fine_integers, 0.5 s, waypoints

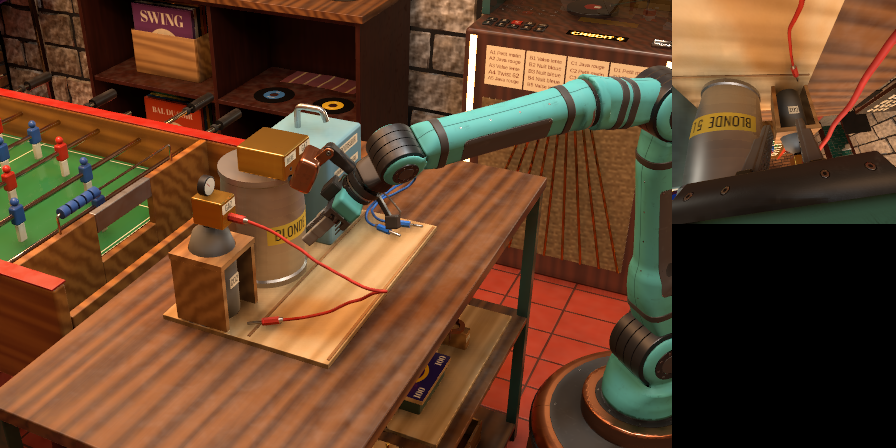R 562 572 199, 61 28 -74, -41 91 0, 32. Camera -278 1702 1029, 49 -71 -50, -83 -56 -2
56217,57184,19893,-5111,23611,1952,3220

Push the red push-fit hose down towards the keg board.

58597,61414,9383,-6893,23896,2493,3220
